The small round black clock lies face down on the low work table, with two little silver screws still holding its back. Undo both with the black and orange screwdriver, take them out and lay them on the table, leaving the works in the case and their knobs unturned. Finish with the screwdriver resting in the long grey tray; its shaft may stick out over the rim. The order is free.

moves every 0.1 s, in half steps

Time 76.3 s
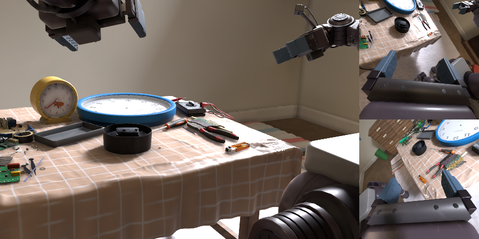C515 R572529538409538481494532595094e668511480 L472510411525547585596477485094e508466303

hold
R502508499 L500506500
R503526496497500499500e508514502 L501520497497500499500e495498503
R502546495496500497500e514530508 L503538496496500497500e495500507
R503560496496500497500e517540509 L502550499e498508513
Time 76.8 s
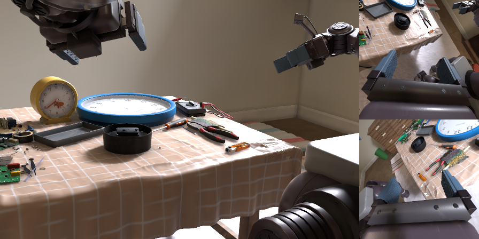C515 R572537537410539480494534594094e669514480 L472516410525548584596475485094e507466303

R502556499e512540509 L500554500500500500500e502518515
R502546499e512538509 L501548497e503520514
R500542500e510538510 L500542500e506520515
R499536503e510536510 L498538501e505520513
R498534501e510534510 L500538500e505520513
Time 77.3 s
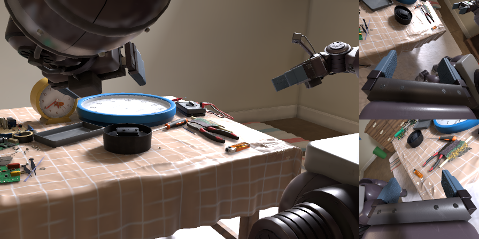C515 R573549537410539480494534594094e673524482 L472528410525548584596475485094e508471307

R498532501e511532512 L500536500e505520513
R499534503501500502500e511532512 L499536503501500502500e505524513
R498528505504500503500e510528515 L497534504503500501500e505524513
R497516506e512522518 L497522504503500501500e503518510
R497500506503500501500e509508516 L497508504503500501500e503508505
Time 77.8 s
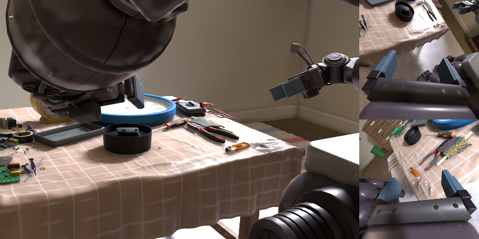C515 R572556538410538481494532594094e676532486 L472536410525548584596476485094e509476311

Re504500507 Le501502502
hold
hold
hold
L499504510502504508460
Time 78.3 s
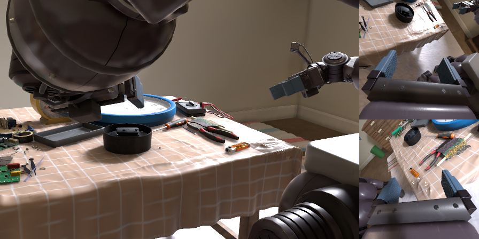C515 R572555538410538481493532595094e676532487 L472536411525547585596477485094e509477311

L497508523504510519460
L494514538505518529460
L493518550508524539500
L489524566510530551460
L486528578512536562460
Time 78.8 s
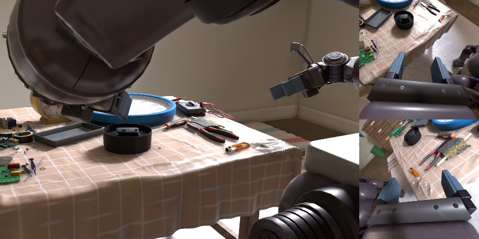C515 R572555538410538481493532595094e676532487 L469541424525550583592514464053e501487315

L484532594515542572500
L484534603517548580500
L482536608516552583500
L482536608516556583500
L483536610516558583500
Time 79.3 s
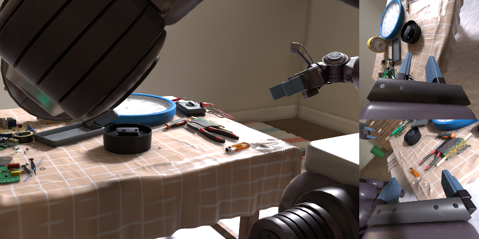C515 R572555538410538481494532595094e676532487 L465550453524556579533572439034e479505331

L489538612515558581500
L502536615512558578500
L516534615506560572500
L528532608498560565500
L534532602489560559500e444540634
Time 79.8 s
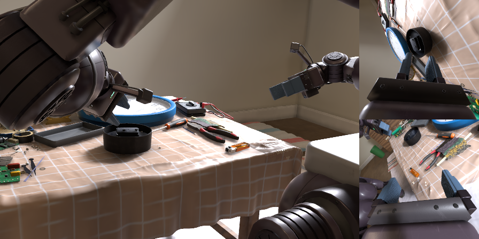C515 R572555538410538481494532595094e676532487 L468559483525568569449570449034e456517361

L542528600484558554500e469548641
L546526600484556553500e475540649
L549526601485556552500e476526655
L547526602484556550500
L546524600483556544500
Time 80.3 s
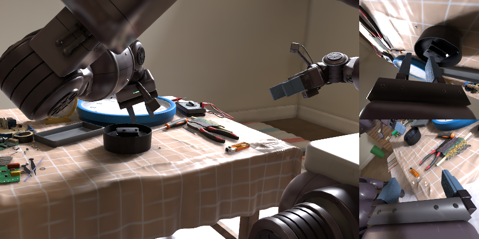C515 R572555538410538481494532595094e676532487 L480567510516588546406527481034e449526401

L548522599482556538500
L550522598480558530500
L551522600476558523500
L549522601477558520500
L548520599477558520500
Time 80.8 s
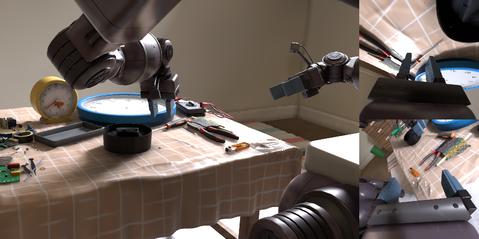C515 R572555538410538481494532595094e676532487 L493573537511598519405504531034e456524443

L542518589478552519500
L538516580482546517500
L530514566484538513500
L525510553488532511500
L517508539490522508500
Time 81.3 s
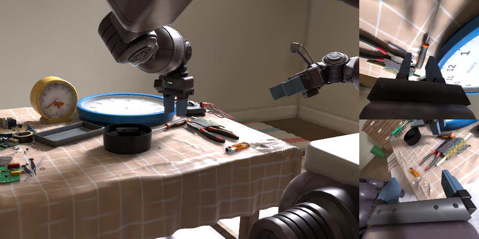C515 R572555538410538481494532595094e676532487 L502577555501600501423501564034e473515473

L512506525494514506500
L505504513497508504500
hold
hold
L500500500
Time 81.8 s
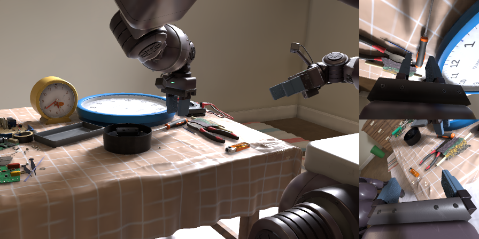C515 R572555538410538481493532595094e676532487 L503578558499600498426500567034e478513478

L500500500502500499497
L499508503506500494500
L499518503514500488500
L499526503518500483500
L499530503522500481500
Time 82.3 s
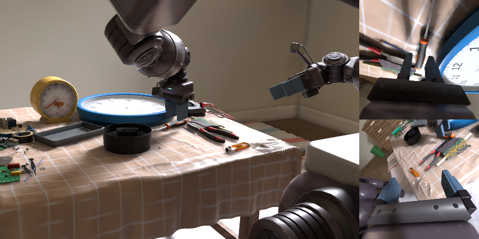C515 R572555538410538481493532595094e676532487 L503581558507600507426500568031e476516474

L500526504518500483500
L499524503512500489500
L501524502
L502526499
L500528500
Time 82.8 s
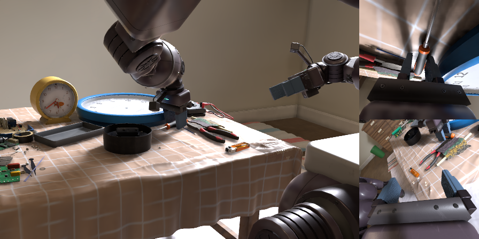C515 R572555538410538481493532595094e676532487 L503587559515598516426500568030e476520470

L499532498
L499534498
hold
hold
L499534498501502497500
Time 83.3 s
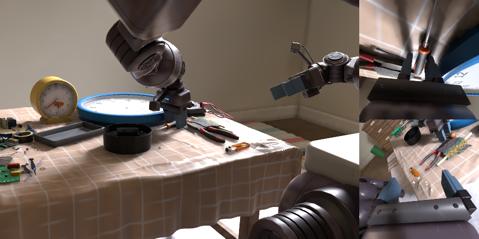C515 R572555538410538481493532595094e676532487 L503587559514598516426500568030e477520471

hold
hold
L499518498
L500504500501500497470
L500502500
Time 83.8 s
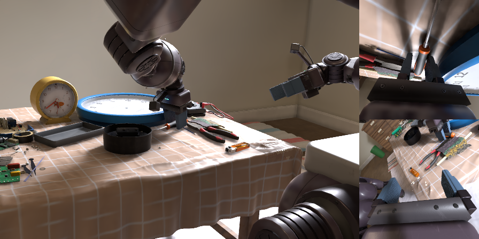C515 R572555538410538481494532595094e676532487 L503587559515598516426500568031e476520470

L500502500
hold
hold
hold
hold
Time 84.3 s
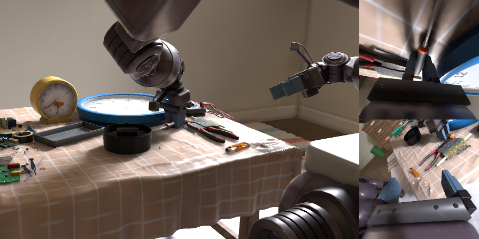C515 R572555538410538481493532595094e676532487 L503587559515597516426500568019e476520470

hold
R490502499500498504460 L502472499505502493500e477494492
R477500497503494510460 L503442501511504487500
R464500493505490513460 L503416501514504483500
R454502491506488515500 L507410496515504478500
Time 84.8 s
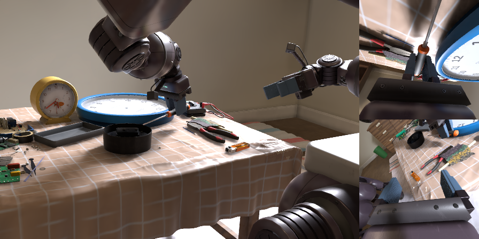C515 R568555538408533478488529595090e672535488 L504577559523595522428501569019e470519466

R441502489508486518460 L506414485518504474500
R433500487509484525460 L508424473520506470500
R428500485510482526500 L511438466528508464500
R424500487510480526500 L513448461535508455500
R425500485510480526500 L512454452537510452500
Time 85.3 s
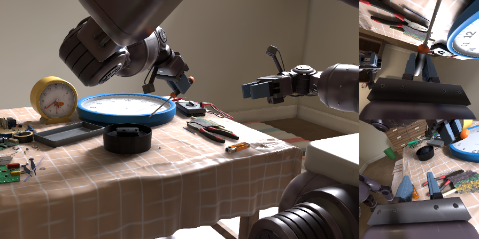C515 R548555534408514464466515593036e655543491 L506556551554573542434506575019e459523450

R429502483510480526500 L514454447536510450500
R436502483510482526500 L514454442536508450500
R443502484508484523500 L512456439539508451500
R446506482505490513500 L512454436539510451500
R446506482503496505500 L511454437537510452500
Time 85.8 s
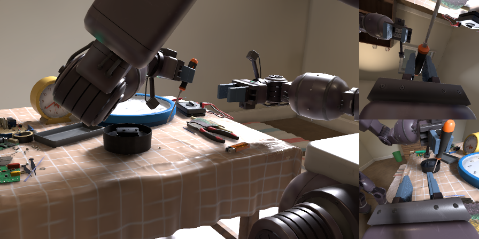C515 R531556529412500452452501588036e637548493 L509544534581526553444505583019e462535426

R446508477501498502500 L510456440536508453500
R447510475 L508458441535508455500
R450510475 L506464449529506461500
R451510474 L503472460524506469500e543524471
R458508478 L502480471517504477500e530514483
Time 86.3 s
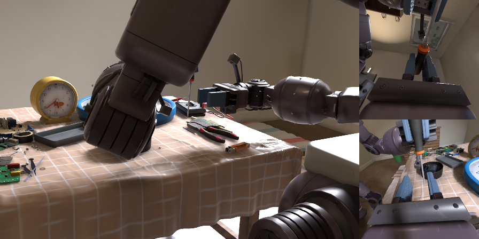C515 R519558524413499452452500587036e627549492 L511535522586486549451501587019e476545412

R463508479 L501488481510502485500
R470504483 L502492492506502494500
R472504483
R474500487 L500502500502500499500
R474498487
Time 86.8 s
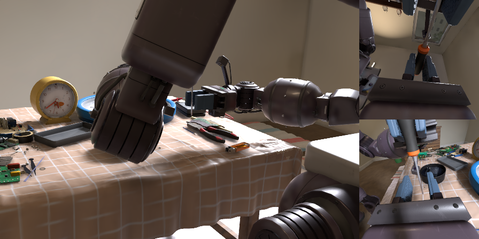C515 R510559518413499452452500587036e621550491 L511533519585477547452499588019e479546411

R477500488
R483502489500500500464e495498507
R490500494
hold
hold
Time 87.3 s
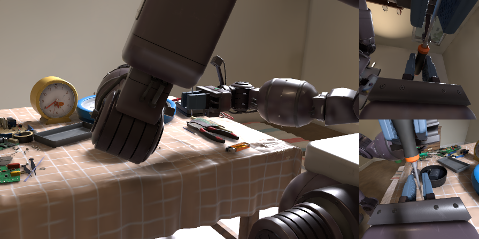C515 R506559517413499452452500587010e619550492 L511533519585477547452499588019e479546411

hold
hold
hold
hold
L498500501498500501519
